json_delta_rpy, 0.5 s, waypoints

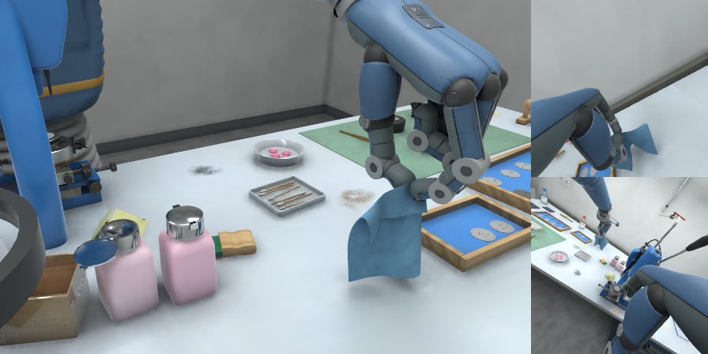R 416 -11 254, 0 0 -100, 100 0 0, 154, tips 26 -17 196, 37 167 199, 7 168 200, -22 168 194. L 1052 312 119, 11 2 -99, -99 -13 -11, 0, tips 30 -63 175, 33 -88 178, 11 -72 101, -19 -69 90. Camera 1313 -66 346, -74 50 -44, 55 84 3

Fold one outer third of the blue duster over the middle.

{"right": {"position": {"x": -0.1, "y": 0.0, "z": 0.1}, "rotation": {"roll": 0.1, "pitch": -0.1, "yaw": 0.0}}, "left": {"position": {"x": 0.2, "y": 0.0, "z": -0.1}, "thumb": {"thumb_x": 1.0, "thumb_y": -9.0, "thumb_z": -4.0}, "index": {"index_x": 2.1, "index_y": 8.2, "index_z": -4.4}, "middle": {"middle_x": 0.0, "middle_y": 0.1, "middle_z": 0.2}, "ring": {"ring_x": 0.0, "ring_y": 0.2, "ring_z": 0.2}}}
